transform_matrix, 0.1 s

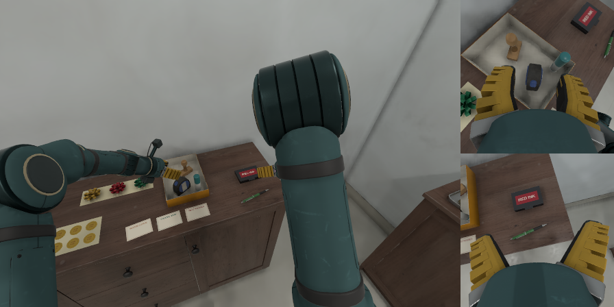R 532 -362 193, 70 -8 -71, -11 -99 0, 87. L 702 -8 152, 37 -61 -70, -86 -51 0, 56. Camera 90 -29 716, 72 -26 -65, -34 -94 0
right matrix: 0.704 -0.105 0.702 0.532 -0.072 -0.994 -0.076 -0.362 0.706 0.003 -0.708 0.193; gripper: 0.087
left matrix: 0.356 -0.859 0.369 0.702 -0.599 -0.513 -0.615 -0.008 0.717 -0.003 -0.697 0.152; gripper: 0.056

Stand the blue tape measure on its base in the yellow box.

right matrix: 0.704 -0.105 0.702 0.532 -0.072 -0.994 -0.077 -0.361 0.706 0.003 -0.708 0.193
left matrix: 0.342 -0.861 0.377 0.696 -0.578 -0.509 -0.638 0.002 0.741 0.001 -0.672 0.187; gripper: 0.087
